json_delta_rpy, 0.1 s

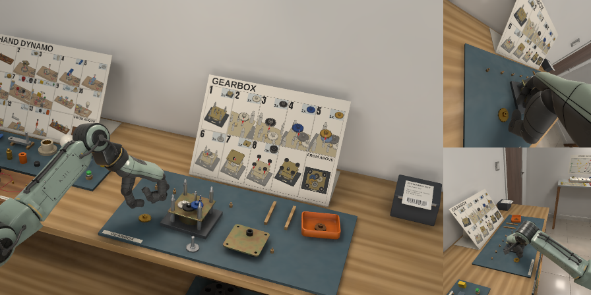R 493 -232 915, -12 -14 -98, 64 -77 4, 6, tips 22 38 129, 24 74 131, 8 53 90, -13 48 80. Camera -777 -712 1944, 83 19 -53, 25 -97 4

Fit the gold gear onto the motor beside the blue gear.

{"arm": {"position": {"x": -1.0, "y": 1.7, "z": -6.0}, "rotation": {"roll": 0.0, "pitch": 0.1, "yaw": 1.4}}}
